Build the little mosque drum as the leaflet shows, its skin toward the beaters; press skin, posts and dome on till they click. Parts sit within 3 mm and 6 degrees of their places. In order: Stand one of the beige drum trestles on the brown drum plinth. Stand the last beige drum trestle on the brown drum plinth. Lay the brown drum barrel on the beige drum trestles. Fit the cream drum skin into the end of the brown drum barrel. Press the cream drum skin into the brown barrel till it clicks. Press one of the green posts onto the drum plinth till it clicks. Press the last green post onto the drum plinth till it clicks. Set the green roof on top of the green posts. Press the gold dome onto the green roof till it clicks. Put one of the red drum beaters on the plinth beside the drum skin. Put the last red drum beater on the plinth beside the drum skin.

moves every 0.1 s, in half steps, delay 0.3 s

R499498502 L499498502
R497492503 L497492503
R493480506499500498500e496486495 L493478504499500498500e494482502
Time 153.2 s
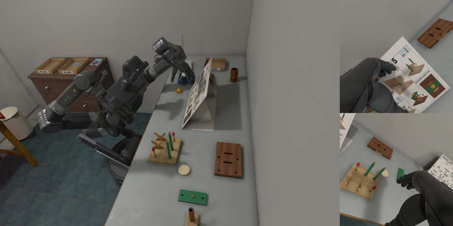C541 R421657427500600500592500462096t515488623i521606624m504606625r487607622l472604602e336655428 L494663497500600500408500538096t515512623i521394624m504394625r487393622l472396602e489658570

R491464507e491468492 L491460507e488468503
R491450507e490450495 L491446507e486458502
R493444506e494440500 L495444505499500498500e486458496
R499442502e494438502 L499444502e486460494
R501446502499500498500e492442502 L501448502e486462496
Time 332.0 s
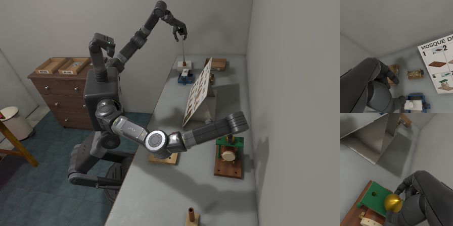C541 R543689411500600500523500597021t515522624i515571625m507545563r490542556l478542551e467660383 L497637582500600500402500480016t515475624i515431626m506457574r490460566l479461560e424641608

R498490501
hold
R496492501
hold
hold
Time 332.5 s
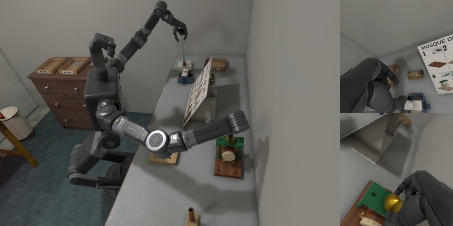C541 R543688411500600500523500597021t515522624i515571625m507545563r490542556l478542551e467659383 L498637582500600500402500480016t515475624i515431626m506457574r490460566l479461560e424641608

hold
R498502501
R498506501t501516496i502484496r500501500
R496506501t500505499i500495499r500501500
R496500501t500499500i500501500r500499500
Rt500499500i500501500r500499500
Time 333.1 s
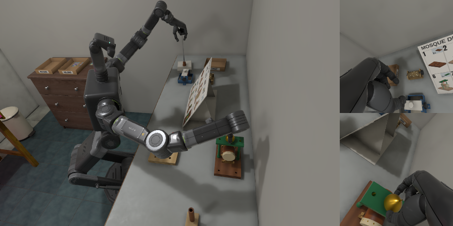C541 R543688411500600500523500597021t515522624i515571625m507545563r490542556l478542551e467659383 L498637582500600500402500480016t515475624i515431626m506457574r490460566l479461560e424641608

Rt500498500i500502500
Rt500498500i500502500
Rt500494500i500505500m500500502r500500501l500499501
Rt500492500i500508500m500499506r500498503
Rr500499506l501498505
Rm500500506r500499504l501499503
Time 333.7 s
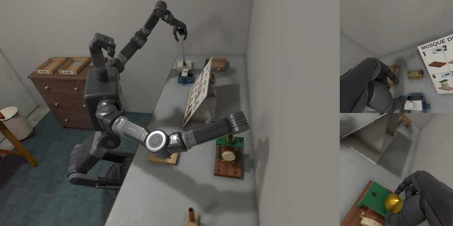C541 R543689411500600500523500597028t515518624i515575625m507545563r490542556l478542551e467660383 L498637582500600500402500480016t515475624i515431626m506457574r490460566l479461560e424641608

Rm500500506r500500503l501499506
Rr500500502
R498494501r500500502l500499504
R498482501r500500502
R498466501r500500502
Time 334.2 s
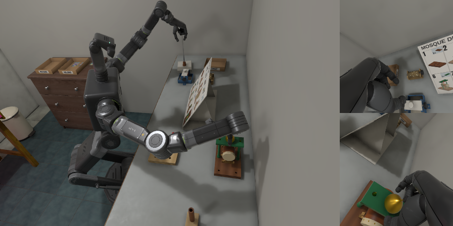C541 R543689411500600500523500597037t515511624i515582625m507544573r490540562l479539558e467660383 L498637582500600500402500480016t515475624i515431626m506457574r490460566l479461560e424641608

R498450501r500500502
R496442501
R497448503
R498460501
R498476501
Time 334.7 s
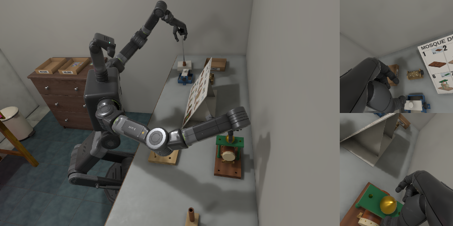C541 R543680411500600500523500597037t515511624i515582625m507544574r490540565l479539560e468656385 L498637582500600500402500480016t515475624i515431626m506457574r490460566l479461560e424641608

hold
hold
hold
R478506510500492500500t500506500i500494500
R455516523500484500500t500512500i500489500
R429526535500474500500t500512500i500488500e463528450
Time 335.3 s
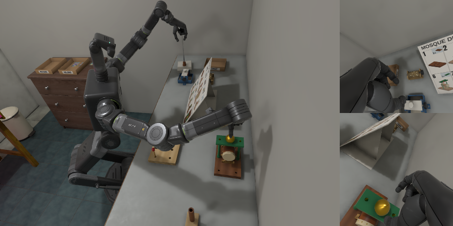C541 R543675411500600500523500597037t515511624i515582625m507544574r490540565l479539560e469653386 L498637582500600500402500480016t515475624i515431626m506457574r490460566l479461560e424641608

R414530541500468500500t500501500i500498500
R404534548502466499500t501507499i501492499m500500499r500500499l500500499
R402534551502464501500t500502500i500498500m499500501r500500501l501500500
R402536551501464502500t500503500
R404536550501464502500t500503500i500497500m500500501r500500501
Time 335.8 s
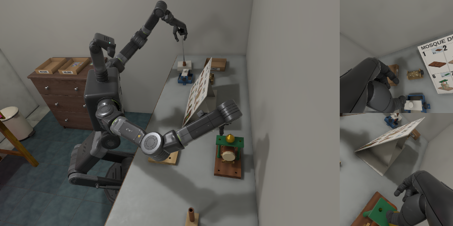C541 R528681418501600499504501600022t515521624i515572625m507544574r490540565l479539560e460660375 L498637582500600500402500480016t515475624i515431626m506457574r490460566l479461560e424641608

R404536548502464501500t501512497i502487497m500500497r500500497l500500498
R402538549502464501500t500502500i500498500m500500499r499500500l499500500e473508479
R402536549501464502500t499497501i499505501m500500501
R402536551501464502500r500500502l500500501
R406534550502464501500
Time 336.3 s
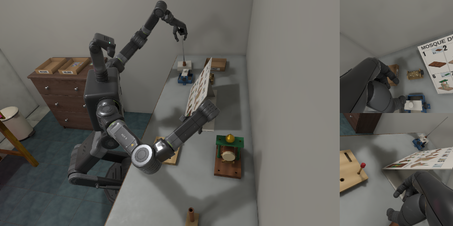C541 R504691431501600500472501596007t516531623i516561624m506544573r490540565l479539559e452664368 L498637582500600500402500480016t515475624i515431626m506457574r490460566l479461560e424641608

R411532544502466501500
R427526536501474502500t500499500
R449518525501482502500
R473508514
R489502505502496499500
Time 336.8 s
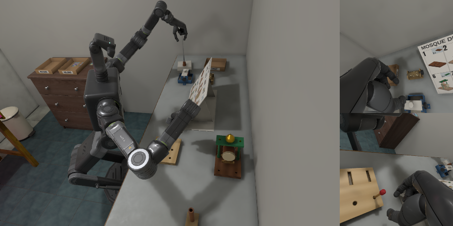C541 R480700443501600500444501583016t515525624i515568625m506544574r490540566l479539560e450667366 L498637582500600500402500480016t515475624i515431626m506457574r490460566l479461560e424641608

R498498501
hold
hold
hold
hold
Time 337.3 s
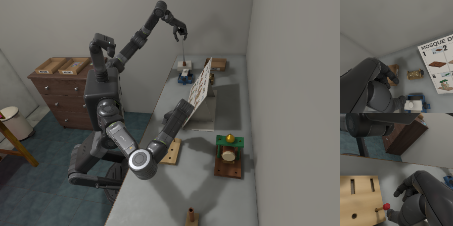C541 R475702446500600500439500579016t515525624i515568625m506544574r490540566l479539560e450668367 L498637582500600500402500480016t515475624i515431626m506457574r490460566l479461560e424641608

R500498500
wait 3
R498518499
R499536498499500502500t500503500i500497500
R499542498t500505500i500495500
R502534499t500505500i500495500
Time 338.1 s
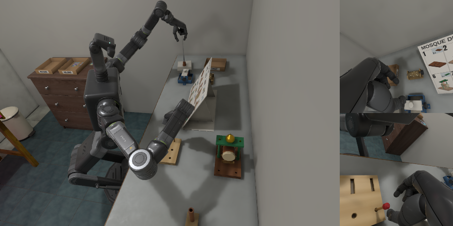C541 R476702446501600500439500579016t515525624i515568625m506544574r490540566l479539560e450668367 L498637582500600500402500480016t515475624i515431626m506457574r490460566l479461560e424641608

R500522500t500505500i500495500
R498506501t500504500i500495500
Rt500504500i500494500
Rt500504500i501494500
Rt500501499i500498499
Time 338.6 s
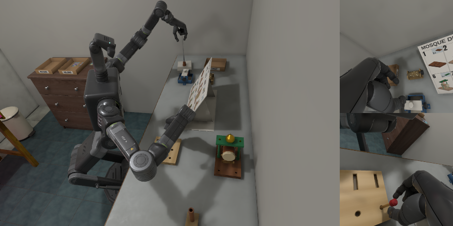C541 R476711445499600500439500579007t515531624i515562626m506544574r490540566l479539560e450670367 L498637582500600500402500480016t515475624i515431626m506457574r490460566l479461560e424641608

Rt501506498i501494498m500500499r500500499l500500499
Rt501511496i502490496m500500497r500500497l501500497
Rt501513496i502488496
Rm500500497r500500497l501501497
R498486501i502488496m500500497r500500497l501501497
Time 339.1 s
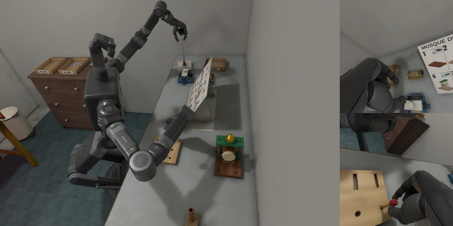C541 R476711445499600500439500579004t515533624i516559626m506544574r490540566l478539559e450670367 L498637582500600500402500480016t515475624i515431626m506457574r490460566l479461560e424641608

R498466501m500500497r500500497
R500446500500502500500m500500497r500500497l500500498e505480503
R499432498
R510426491500510500500m500500497r500501497l500500498
R527422478498522501500
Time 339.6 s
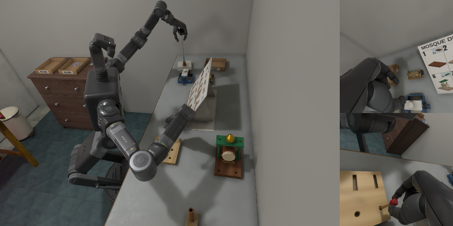C541 R476707445499600500439500579003t515533624i516558625m506544569r490540561l479540554e450668367 L498637582500600500402500480016t515475624i515431626m506457574r490460566l479461560e424641608

R543418467498532501500m500500497l500501498
R548418463500536500500m500500497r499501499
R547422461500538500500
R547426461500538500500
R547436461499538498500t502513497m500501499r500501499l500501499
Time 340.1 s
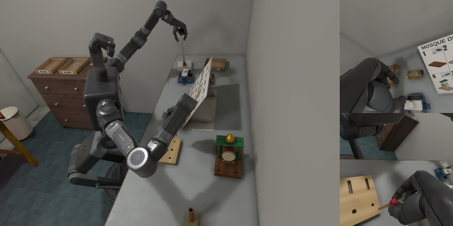C541 R483687440499600499454500589003t515533624i516558625m507544565r491541557l479540552e450663366 L498637582500600500402500480016t515475624i515431626m506457574r490460566l479461560e424641608

R550448463499538498500
R550462463498538499500e498482499
R548474463498538501500
R547486461500538500500
R547494461499538498500
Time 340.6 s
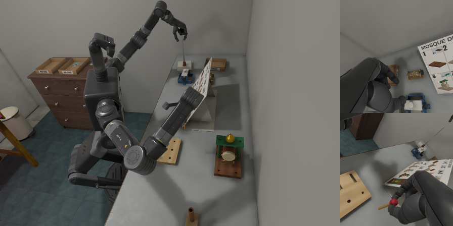C541 R497670429499600500490500599003t515534624i516559626m507545563r490542556l478542551e449658366 L498637582500600500402500480016t515475624i515431626m506457574r490460566l479461560e424641608

R547496461499538498500
R547498461499538498500
R548498463499538498500
R548498463498538499500
R548496463498538499500
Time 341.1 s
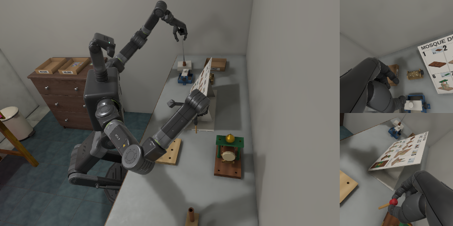C541 R509669420499600500521500598003t515534624i516559626m507545563r490542556l478542551e448658365 L498637582500600500402500480016t515475624i515431626m506457574r490460566l479461560e424641608

R548498463499538498500
R547498461499538498500
R547498461500538500500
R548496463499538498500
R548498463499538498500
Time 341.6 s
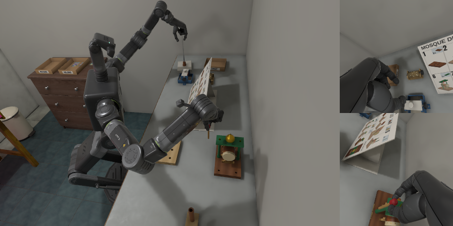C541 R522669410499600500553500585003t515534624i516559626m507545563r490542556l478542551e449657366 L498637582500600500402500480016t515475624i515431626m506457574r490460566l479461560e424641608

R548498463498538499500
R548496463498540499500e511488509
R548498463499540498500
R548500463499538498500
R546518464498536499500
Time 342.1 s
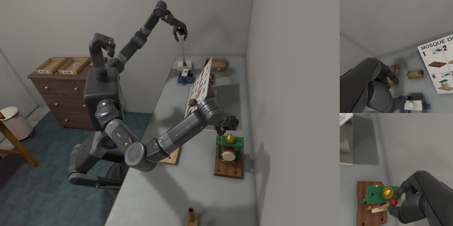C541 R535669400499600500579501562003t515534624i516559626m507545563r490542556l478542551e452656368 L498637582500600500402500480016t515475624i515431626m506457574r490460566l479461560e424641608

R543546467498534499500
R532578474499526498500
R516596485500516500500
R505604495
R498602501499502498500
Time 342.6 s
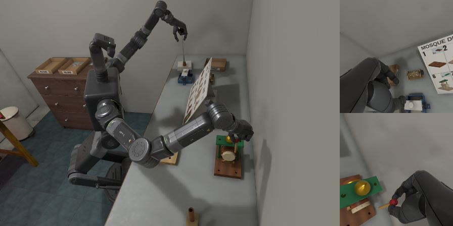C541 R548676390499600500594500533003t516534624i516559626m507545563r490542556l478542551e454657370 L498637582500600500402500480016t515475624i515431626m506457574r490460566l479461560e424641608

R496584501e484520488
R496558501
R497530503
R496518501
R498508501
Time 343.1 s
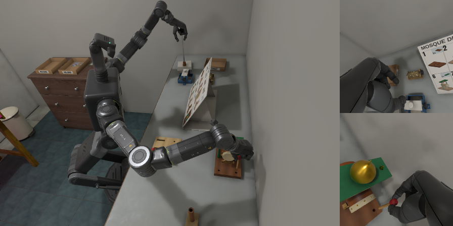C541 R549701389500600500596500528003t516534624i516559626m507545563r490542556l478542551e451664367 L498637582500600500402500480016t515475624i515431626m506457574r490460566l479461560e424641608

R498502501
hold
R499498502
hold
hold
